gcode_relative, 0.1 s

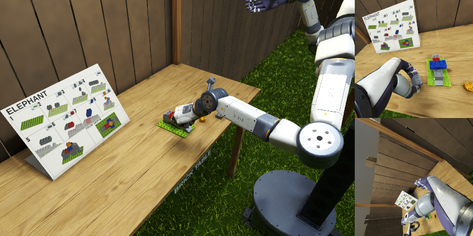R 498 -83 482, 16 98 7, 90 -12 -41, 96, tips 15 -12 123, 21 106 124, 4 106 125, -13 107 122, -28 104 102. L 435 488 121, 19 -29 -94, -84 -54 -1, 26, tips 15 -26 124, 23 -66 125, 6 -66 124, -10 -43 56, -22 -41 51. Base. Camera -49 1059 735, 53 -58 -62, -73 -68 0

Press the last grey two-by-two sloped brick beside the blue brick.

T2 G91 G1 X2.2 Y-4.7 Z0.8 A0.0 B0.0 C3.9 S10.9
